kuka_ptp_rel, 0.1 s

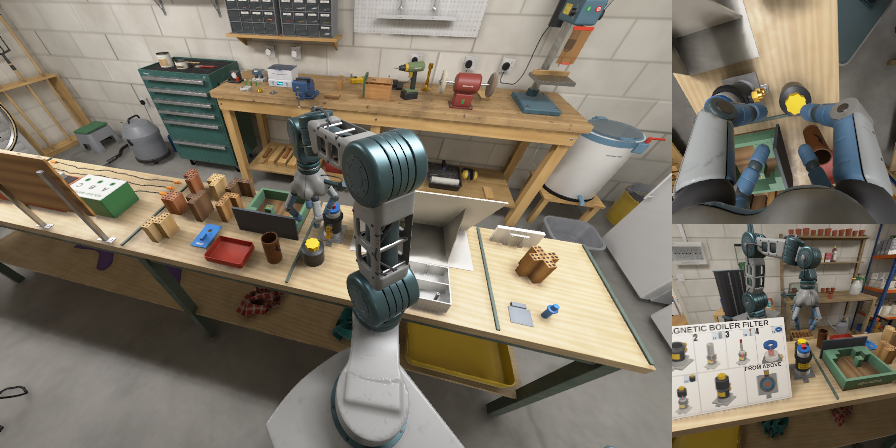R joints 43 -38 4 105 1 71 -80, 517 -143 189, 1 0 -100, 26 96 0, 66, tips 0 -42 157, 42 0 157, 0 43 157, -43 0 157. Torso joints 588. Base. Camera 7 117 712, 59 -40 -71, -56 -83 0

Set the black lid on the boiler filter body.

PTP_REL {A1 0.26, A2 -0.94, A3 -0.41, A4 0.87, A5 -0.27, A6 -0.28, A7 -2.89}
GRIP(66.4)
